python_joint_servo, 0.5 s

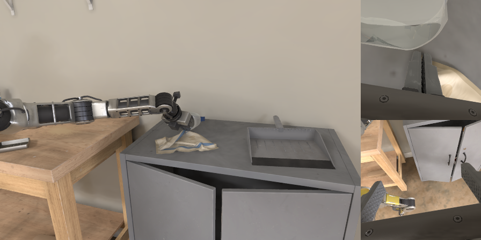R joints 86 36 -31 108 -61 89 -9, 340 -60 1235, 0 83 -56, 100 4 5, 110. L joints 24 75 -14 66 -146 70 62, 397 770 918, 16 69 -71, 97 -23 0, 2. Torso joints 360. Camera 728 -205 1306, -33 89 -32, 94 33 -3
right.servo_j([1.504, 0.630, -0.538, 1.887, -1.073, 1.549, -0.152])
right.gripper.move(0.110)
left.servo_j([0.420, 1.316, -0.236, 1.145, -2.540, 1.228, 1.076])
left.gripper.move(0.002)
torso.move(0.360)

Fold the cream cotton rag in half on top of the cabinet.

left.servo_j([0.616, 1.346, -0.223, 1.246, -2.424, 1.303, 0.761])
left.gripper.move(0.005)
